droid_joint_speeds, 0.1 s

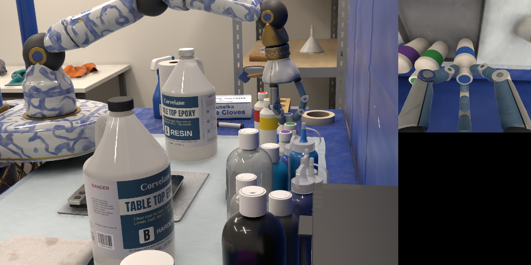R joints -9 61 -31 49 29 68 -77, 718 -46 154, 14 -2 -99, 49 87 5, 24, tips 0 -19 147, 17 10 147, -18 10 147. Torso joints 579. Base. Camera 758 -1303 503, -20 94 -29, 98 19 -5

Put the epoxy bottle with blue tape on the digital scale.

[0.00, 0.01, 0.00, -0.01, 0.00, 0.01, 0.00, 0.95, 0.000, 0.021, -0.001, -0.018, -0.005, -0.003, 0.013, -0.007, -0.013, 0.000, 0.000, 0.000, 0.00]
